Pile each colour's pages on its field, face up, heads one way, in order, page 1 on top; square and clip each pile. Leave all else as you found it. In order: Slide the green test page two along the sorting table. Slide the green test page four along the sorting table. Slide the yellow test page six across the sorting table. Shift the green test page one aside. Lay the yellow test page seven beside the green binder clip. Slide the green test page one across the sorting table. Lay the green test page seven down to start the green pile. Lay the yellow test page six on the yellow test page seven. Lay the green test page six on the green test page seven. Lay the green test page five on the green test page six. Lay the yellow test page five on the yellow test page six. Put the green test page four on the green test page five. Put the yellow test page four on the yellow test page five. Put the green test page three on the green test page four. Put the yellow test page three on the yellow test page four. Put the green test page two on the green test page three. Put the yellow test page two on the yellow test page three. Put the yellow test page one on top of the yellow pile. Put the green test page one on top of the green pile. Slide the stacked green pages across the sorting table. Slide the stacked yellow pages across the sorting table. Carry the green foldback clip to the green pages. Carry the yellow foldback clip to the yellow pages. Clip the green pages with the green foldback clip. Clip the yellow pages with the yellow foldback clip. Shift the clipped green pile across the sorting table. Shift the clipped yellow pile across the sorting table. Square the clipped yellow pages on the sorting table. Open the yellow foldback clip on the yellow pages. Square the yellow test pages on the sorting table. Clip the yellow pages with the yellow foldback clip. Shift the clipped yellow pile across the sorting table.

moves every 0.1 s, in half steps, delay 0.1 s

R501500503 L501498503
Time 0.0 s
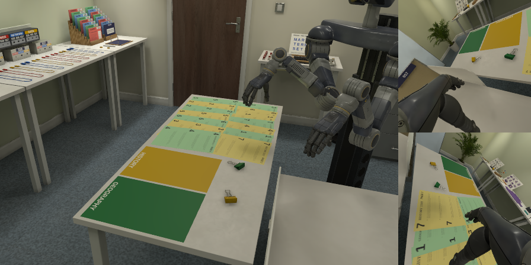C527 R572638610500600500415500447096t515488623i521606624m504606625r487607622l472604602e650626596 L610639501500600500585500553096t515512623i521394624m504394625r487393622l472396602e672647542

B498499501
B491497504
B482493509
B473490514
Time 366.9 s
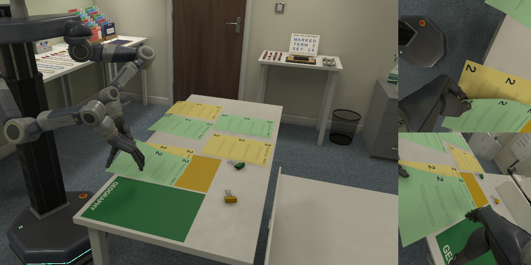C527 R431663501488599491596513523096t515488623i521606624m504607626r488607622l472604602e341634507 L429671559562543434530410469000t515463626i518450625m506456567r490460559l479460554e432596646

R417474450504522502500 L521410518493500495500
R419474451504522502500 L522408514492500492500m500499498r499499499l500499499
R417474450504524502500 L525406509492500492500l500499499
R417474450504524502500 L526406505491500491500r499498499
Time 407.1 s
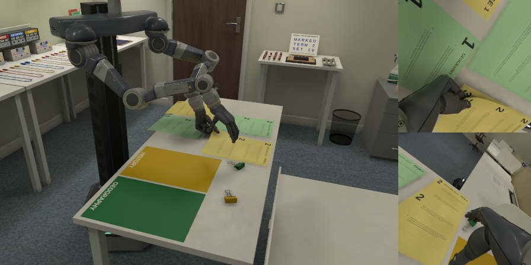C527 R527656556487599505594514468096t515488623i521606624m504606626r488607622l472604602e435623569 L524676601573539444531408476000t515459626i516447626m506455563r490457556l478458551e513611690

L501498503500512500500
hold
hold
hold
Lr499500500
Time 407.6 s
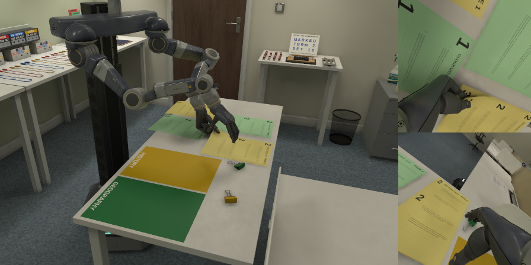C527 R527656556487599505594514468096t515488623i521606624m504606626r488607622l472604602e435623569 L524676601569539439530408474000t515459626i516447626m506455563r490457556l478458551e513609692

Lt500491497i501508497m500500502r499501502l500501501
L500498500t500502499i500498499m500501507r500501504l501501502
Lt500510499i499490500m500500508r500502508l501502507
Lt500512498i499489499m500501505r500501505l501502505
Lm500500502l500501503
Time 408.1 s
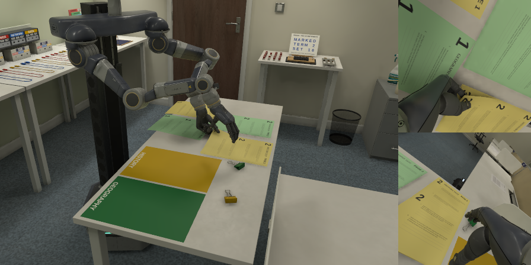C527 R527656556487599505594514468096t515488623i521606624m504606626r488607622l472604602e435623569 L524676601569539439530408474000t515461625i516445625m506456569r490459560l479459554e513609692

L496498500t500505500m500500502r500500502l500500502
Lm500500502l500500502
Li499495501m500500502r500500502l501501502
L498498499i499495501m500500502r500500502l500500501
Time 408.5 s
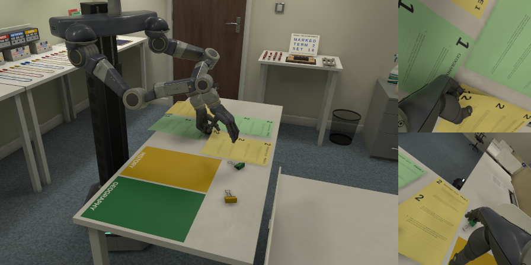C527 R527656556487599505594514468096t515488623i521606624m504606626r488607622l472604602e435623569 L524676601569539439529408474009t515471625i516439624m506456572r490459564l478461558e513608692

L498496499i499494502l500500501
L498494499r500501501l500500501
L498494499i499495501
L498494499i499497500
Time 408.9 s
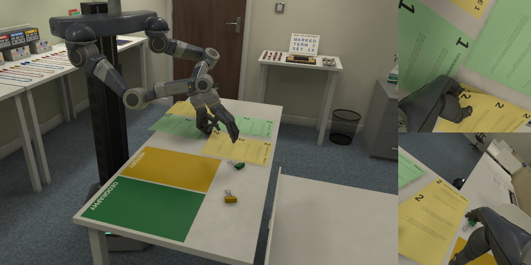C527 R527656556487599505594514468096t515488623i521606624m504606626r488607622l472604602e435623569 L524675601569539440530408474011t515471625i515434626m507456574r490460566l478461560e513608692

L498492499
Li499500500
L497494501i500502500
L488494512505500504500i501503500
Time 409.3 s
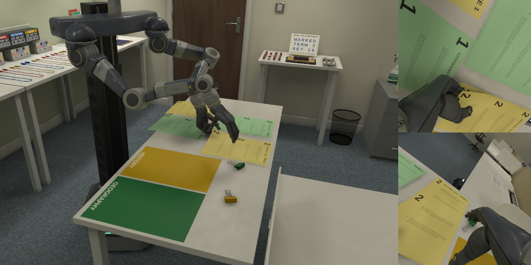C527 R527656556487599505594514468096t515488623i521606624m504606626r488607622l472604602e435623569 L524674601569539439530408474012t515471625i515433626m507456574r490460566l478461560e514607692

L477492527509500510500
L473490532510500511500i500502499
L473486532510500511500
L473472532508500508500
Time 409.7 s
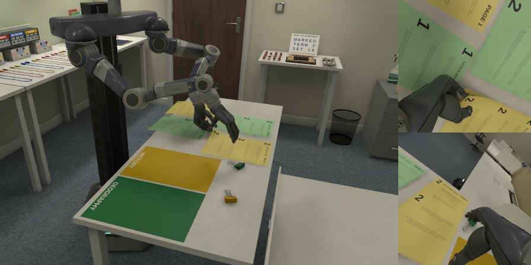C527 R527656556487599505594514468096t515488623i521606624m504606626r488607622l472604602e435623569 L520672607566548442536412469010t515471625i515436626m507456574r490460566l478461560e514604694

L472458534505500504500
L471446535
L472442534
L482462521
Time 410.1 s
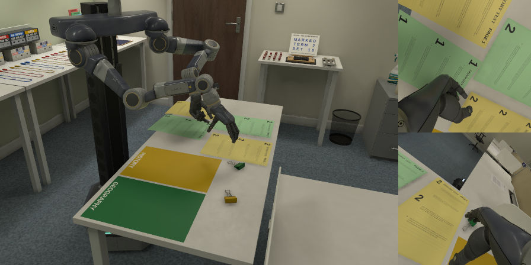C527 R527656556487599505594514468096t515488623i521606624m504606626r488607622l472604602e435623569 L514663614564551443539414466010t515471625i515436625m507456574r490460566l478461560e514598700

L493486506
hold
hold
hold
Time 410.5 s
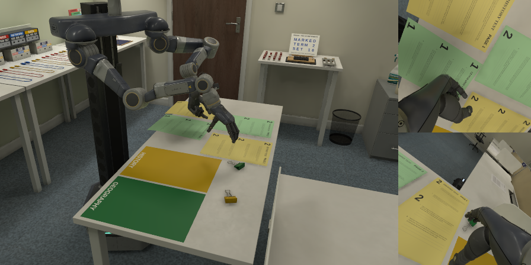C527 R527656556487599505594514468096t515488623i521606624m504606626r488607622l472604602e435623569 L513660616565551444539414466010t515471625i515436625m507456574r490460566l478461560e513595702

hold
B498501500
B493504500
B485508500
L496498505500500500500 B476512500
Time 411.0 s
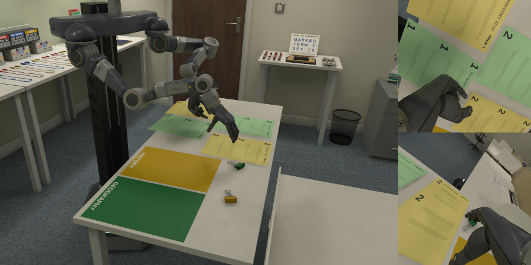C527 R527656557487599505594514468096t515488623i521606624m504606626r488607622l472604602e434623570 L512660617565552444539414466010t515471625i515436625m507456574r490460566l478461560e513595703

L495496507 B468516500
B461520500
B454523501
B449526501
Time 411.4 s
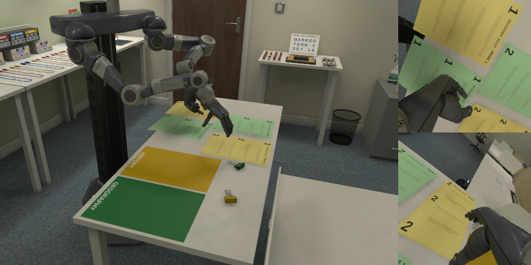C527 R521656571487599505594514468096t515488623i521606624m504606626r488607622l472604602e428623584 L506660631565552444539414466010t515471625i515436625m507456574r490460566l478461560e507595718

B446528500
B443529500
B441530500
B441531500
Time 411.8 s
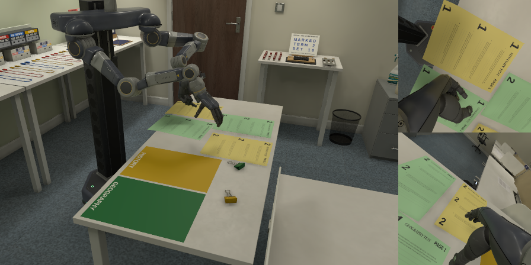C527 R511656596487599505594514468096t515488623i521606624m504606626r488607622l472604602e419623609 L497660657565552444539414466010t515471625i515436625m507456574r490460566l478461560e497595743

B442530500
B443529501
B446527501
B451525500
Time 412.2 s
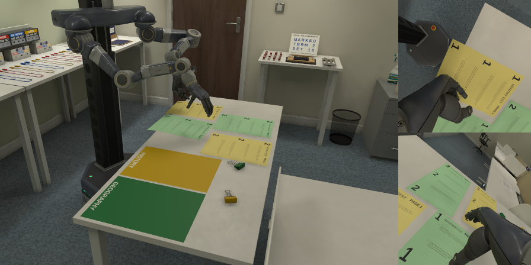C527 R501656624487599505594514468096t515488623i521606624m504606626r488607622l472604602e408623637 L486660684565552444539414466010t515471625i515436625m507456574r490460566l478461560e486595770

B456522500
B463519500
B470516500
B478512500
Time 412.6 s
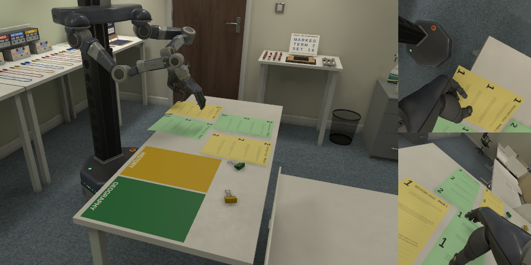C527 R492656645487599505594514468096t515488623i521606624m504606626r488607622l472604602e400623658 L478660705565552444539414466010t515471625i515436625m507456574r490460566l478461560e478595791

B486507501
B494503500
hold
hold
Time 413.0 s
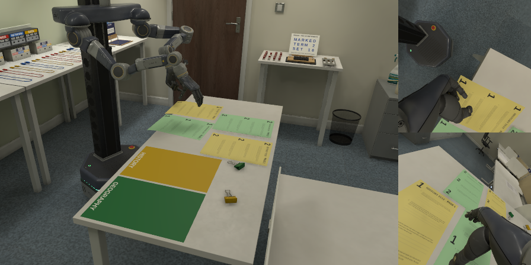C527 R490656653487599505594514468096t515488623i521606624m504606626r488607622l472604602e397623665 L475660713565552444539414466010t515471625i515436625m507456574r490460566l478461560e476595798

hold
hold
R493504510498486499500 L460520511495504496500t500503499i500496500
R491514516496470498500 L426542515493508490500t500510499i500489500
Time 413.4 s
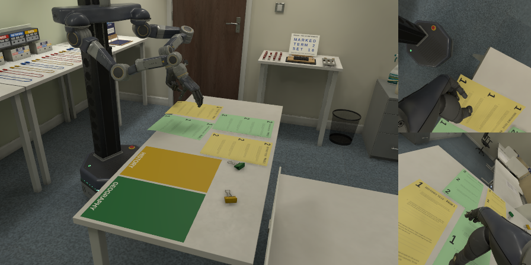C527 R490656652487599505594514468096t515488623i521606624m504606626r488607622l472604602e397623665 L475660712565552444539414466010t515471625i515436625m507456574r490460566l478461560e476595798

R489518515496466500500 L427552512491508490500t500509500i500490500
R491516516496466500500 L448558508492506492500
R490516517496466498500 L477568503
R490516517498466499500 L500570500e487534501
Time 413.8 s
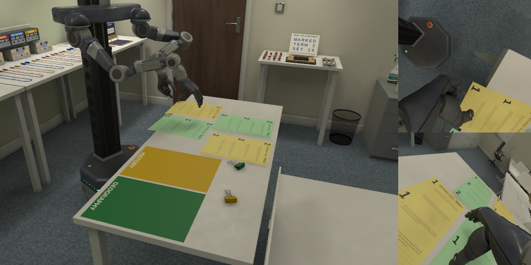C527 R488659655486599498599514491096t515488623i521606624m504606626r488607622l472604602e395626665 L461671714565544438531410469024t515480624i515426625m507456574r490460566l478461560e473606798

R490516517497466501500 L504544500
R490516517496466500500 L500512500500502500500
R490516517496466498500 L498500499
R489516515496468498500
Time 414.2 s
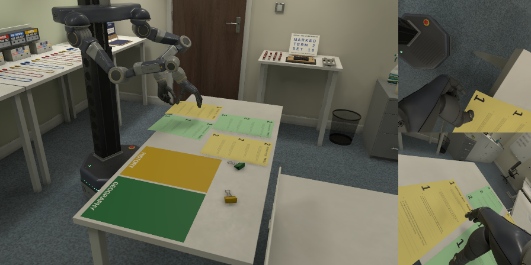C527 R487663659487599492598514517096t515488623i521606624m504606626r488607622l472604602e394627665 L462681714564543437531410470025t515481625i515426625m507456574r490460566l478461560e471611798

R491510509498482499500
R497502503500494500500
hold
hold
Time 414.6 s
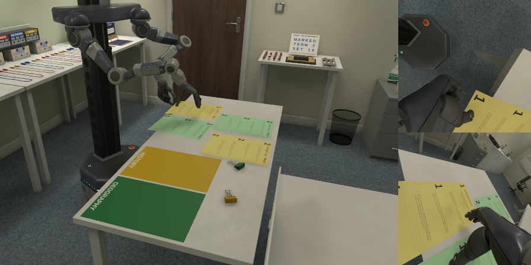C527 R486666661489599489594514532096t515488623i521606624m504606626r488607622l472604602e393628665 L462681714564544437531410469025t515481625i515426625m507456574r490460566l478461560e471611798

hold
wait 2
R492530499500502500500 L517498497
R488562497 L535498491500502500500
R490558498 L540494489500504500500
